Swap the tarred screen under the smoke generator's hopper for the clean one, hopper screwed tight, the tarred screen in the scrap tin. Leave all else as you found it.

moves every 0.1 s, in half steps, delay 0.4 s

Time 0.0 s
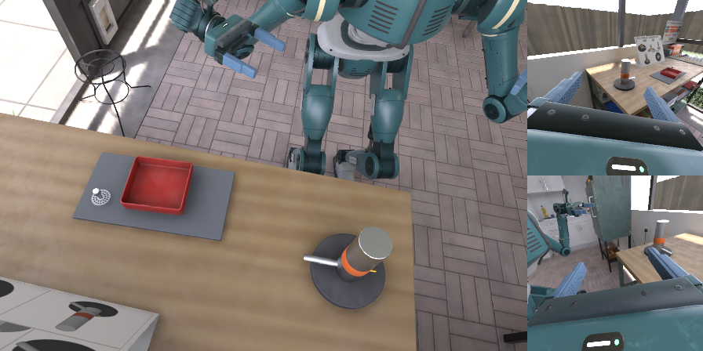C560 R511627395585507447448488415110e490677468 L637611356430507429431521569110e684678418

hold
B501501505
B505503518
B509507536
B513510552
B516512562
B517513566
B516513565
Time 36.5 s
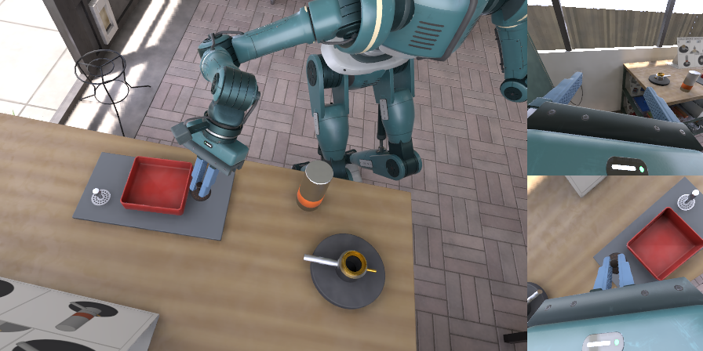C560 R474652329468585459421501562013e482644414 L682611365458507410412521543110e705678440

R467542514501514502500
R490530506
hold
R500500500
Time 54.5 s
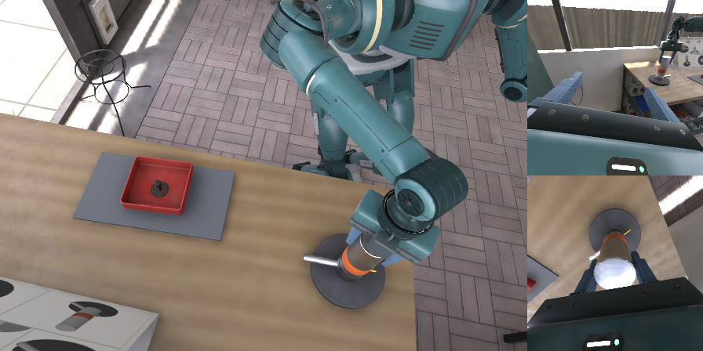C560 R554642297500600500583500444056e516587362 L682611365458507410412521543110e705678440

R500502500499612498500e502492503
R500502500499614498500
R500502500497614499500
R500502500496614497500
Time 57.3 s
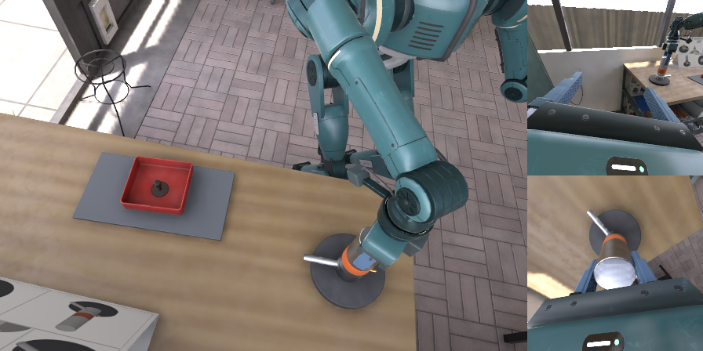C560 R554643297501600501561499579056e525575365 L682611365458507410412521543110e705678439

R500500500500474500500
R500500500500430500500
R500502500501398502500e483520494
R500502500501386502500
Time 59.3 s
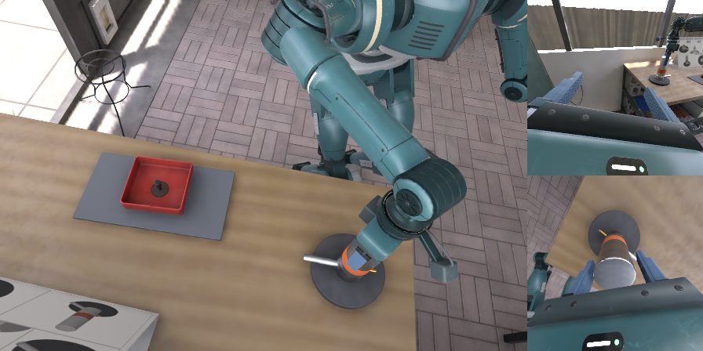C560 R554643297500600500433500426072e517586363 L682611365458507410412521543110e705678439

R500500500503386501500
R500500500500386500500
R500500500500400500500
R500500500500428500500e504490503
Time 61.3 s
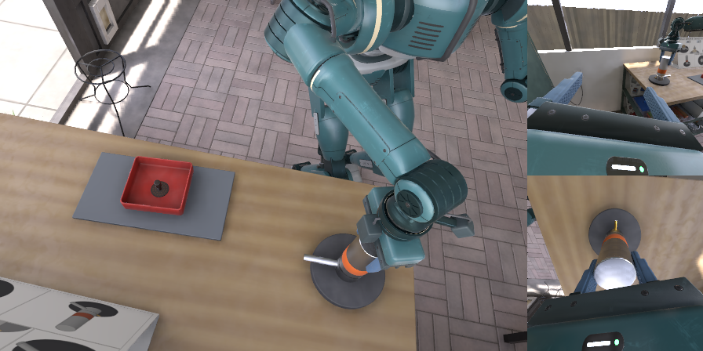C560 R554643297499600501499501400056e518584363 L682611365458507410412521543110e705678439

R500500496496618500500
R500500496496618500500e507486505
R500500496496618500500
R500500496497618502500
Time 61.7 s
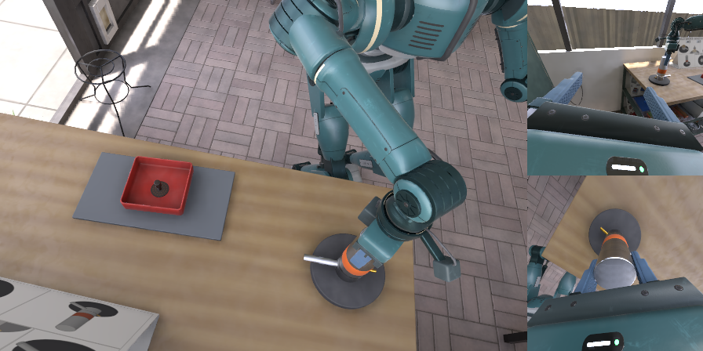C560 R554643298500600501423501436056e520581363 L682611365458507410412521543110e705678439

R500500496498618501500e505494502
R498500497498618501500e500500500
R498500497498618501500e497502499
R498498497498618501500
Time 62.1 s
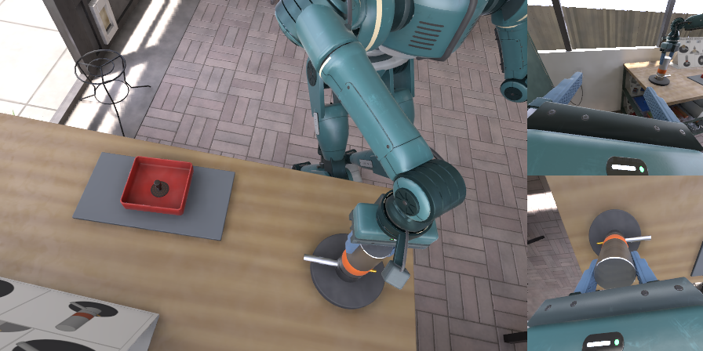C560 R554643298501600501402501517056e522578364 L682611365458507410412521543110e705678439

R498500497498618501500e500502500
R498498497497618499500
R498498497497618499500e496504500
R499498498497618499500
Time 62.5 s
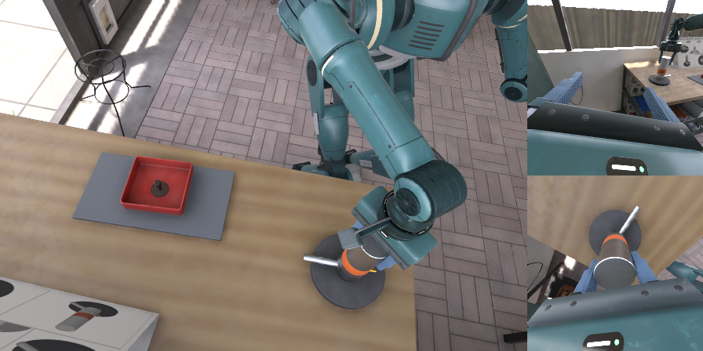C560 R554643298500600501449499586056e522577364 L682611365458507410412521543110e705678439

R499498498497594499500
R499498498498548501500
Re498500501
hold
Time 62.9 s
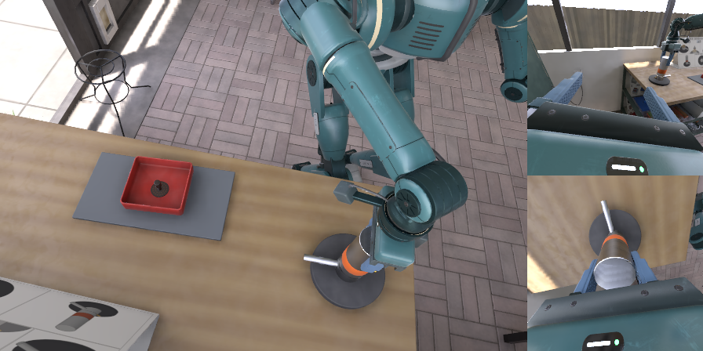C560 R554643297500600501533499594056e523577364 L682611365458507410412521543110e705678439

hold
hold
R499498498497498502515
hold
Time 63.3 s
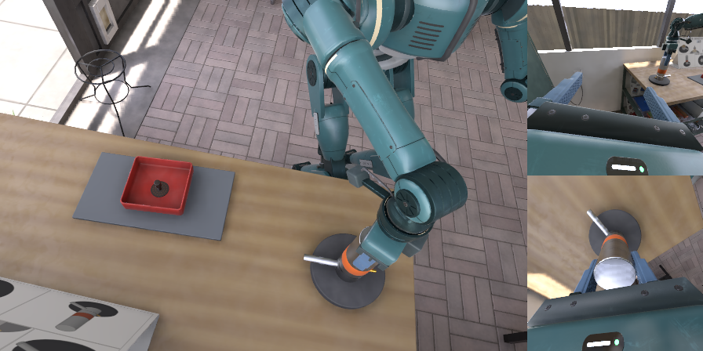C560 R554643297500600501561499579056e524576365 L682611365458507410412521543110e705678439

R500500500498500501500
hold
R500500500500476500500
R500500500500430500500
R500500500501398502500
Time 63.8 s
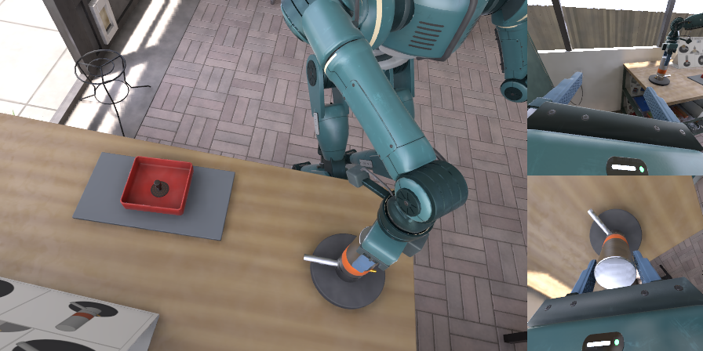C560 R554643297500600500561500580067e524576365 L682611365458507410412521543110e705678439

R500502500501386502500e485520494
R500500500501386502500
R498500501501386502500
R500500500500386500500
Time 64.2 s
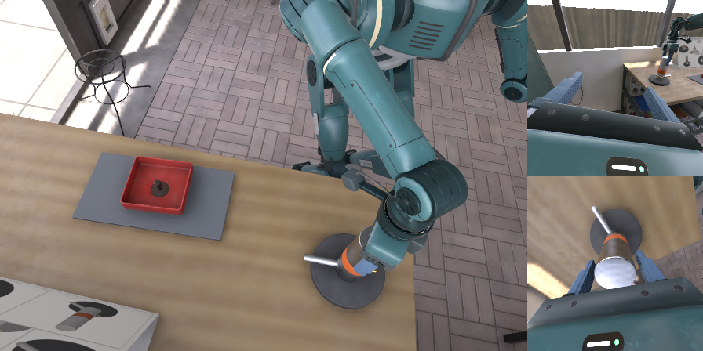C560 R554643297500600500541500591071e523577365 L682611365458507410412521543110e705678439

R500500500500386500500e488518495
R500502500501386502500
R500502500501386502500
R500500500501386502500e493516495
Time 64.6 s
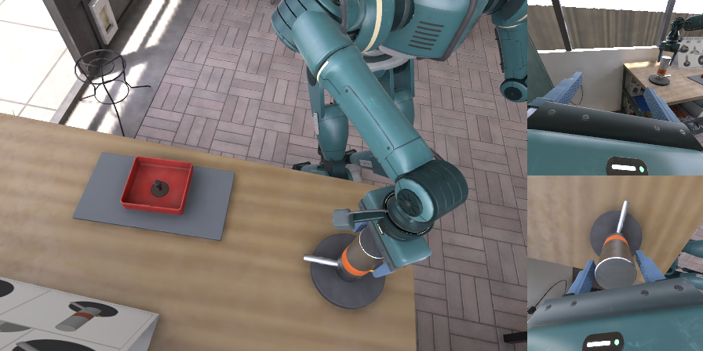C560 R554643297500600500460500592071e520580364 L681611365458507410412521543110e705678439

R498500501501386502500
R499500498500386500500
R500500500500386500500
R500500500501386502500e495514496
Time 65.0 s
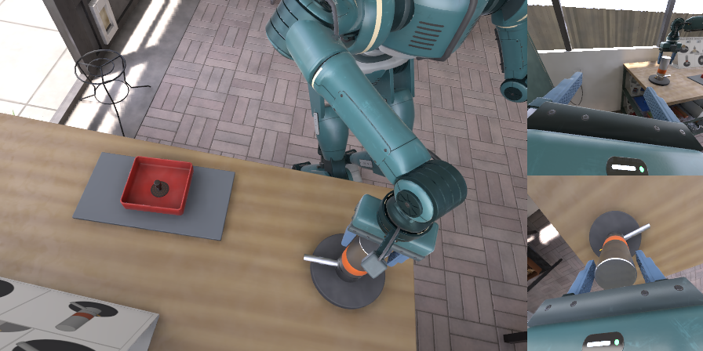C560 R554643297500600500405500532071e518583363 L682611365458507410412521543110e705678439

R500500500501386502500
R500500500503386501500
R500500500501386502500
R500500500501386502500
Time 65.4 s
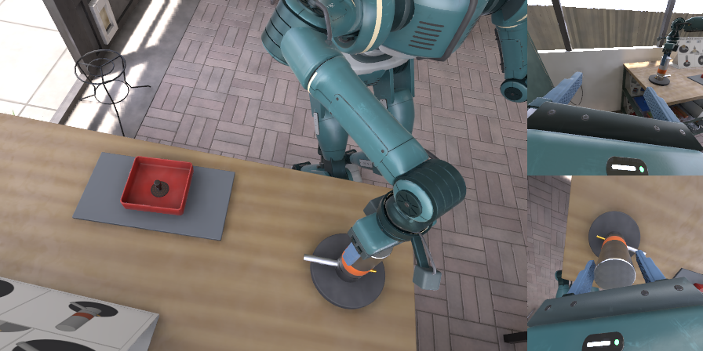C560 R554643297500600500413500451071e517586363 L682611365458507410412521543110e705678439

R500500500500386500500
R500500500500386500500
R499500498501386502500e504492503
R499500498501400502500
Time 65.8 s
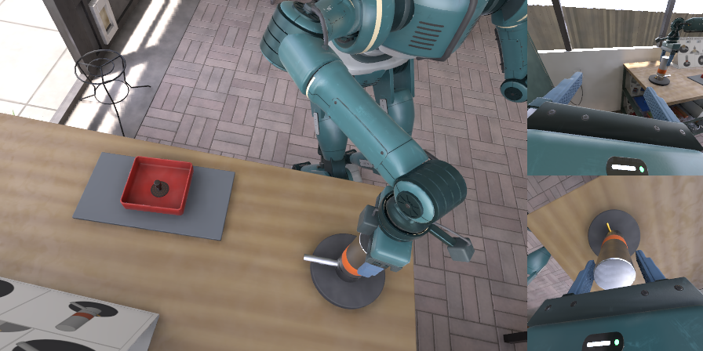C560 R554643297500600500479500402071e516588362 L682611365458507410412521543110e705678439

R500498500501428502500
R498500501500460500460
R500502500500484500460
R500500500500496500460
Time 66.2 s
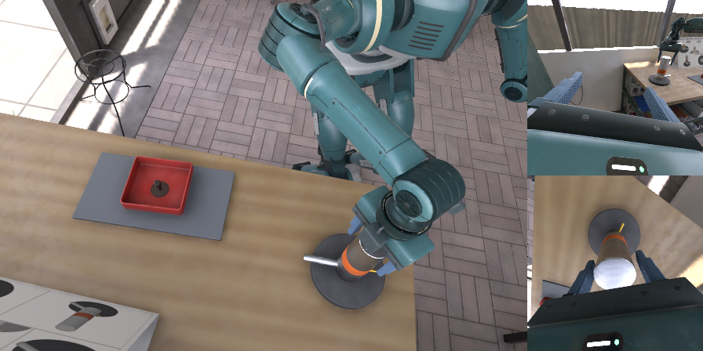C560 R554643297500600500558500419071e516588362 L681611365458507410412521543110e705678439

R500500500500500500460
R500500500500500500490
R500500500500500500490
R500500500500526500490
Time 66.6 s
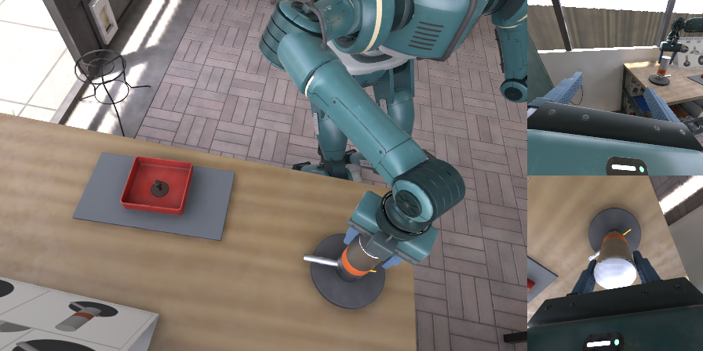C560 R554643297500600500583500444058e516588362 L681611365458507410412521543110e705678439

R500500500500572500500
R500500500499606498500
R500500500499618498500e504490503
R502500499499618498500
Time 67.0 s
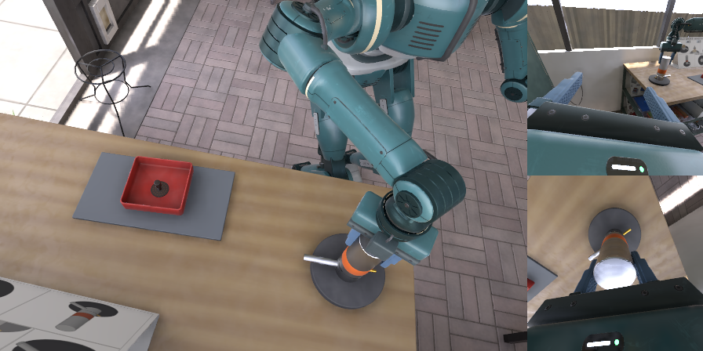C560 R554643297500600500582500443056e516588362 L682611365458507410412521543110e705678439

R502500499498618497500
R503500498496618497500e504490503
R503500496496618497500
R503498496496618497500
